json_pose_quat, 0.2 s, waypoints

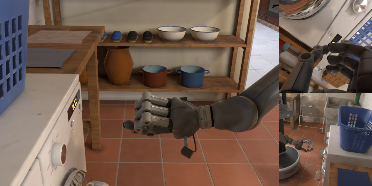R 639 103 762, 77 62 -18, -20 50 84, 0, tips 0 0 176, 30 14 132, 0 15 133, -30 14 132. Camera 152 557 1146, 65 -64 -40, -70 -71 1
{"arm": {"position": [0.639, 0.103, 0.762], "rotation": [0.419, 0.136, 0.757, 0.483], "gripper": 0.000, "thumb": [0.000, 0.000, 0.176], "index": [0.030, 0.014, 0.132], "middle": [0.000, 0.015, 0.133], "ring": [-0.030, 0.014, 0.132]}}

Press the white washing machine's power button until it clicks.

{"arm": {"position": [0.634, 0.097, 0.762], "rotation": [0.418, 0.134, 0.756, 0.484], "thumb": [0.000, -0.001, 0.176], "index": [0.030, 0.014, 0.133], "ring": [-0.030, 0.014, 0.133]}}
